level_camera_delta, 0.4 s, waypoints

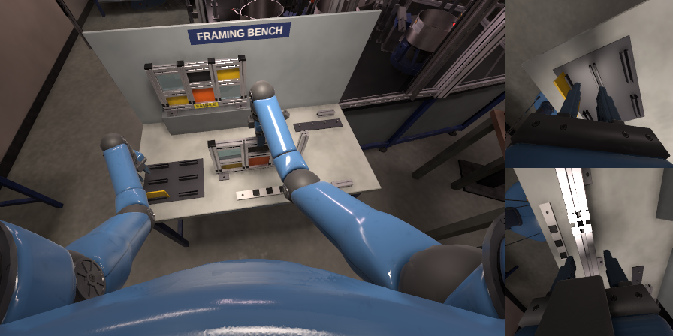R 29 666 530, 0 100 0, -14 -1 99, 54. L -476 796 426, 0 100 -1, 42 0 91, 32. Base. Camera 909, 0 86 50, 100 0 0

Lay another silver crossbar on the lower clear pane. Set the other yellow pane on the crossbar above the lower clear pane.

R550477484507509499500 L500500500500500500500 B500500500
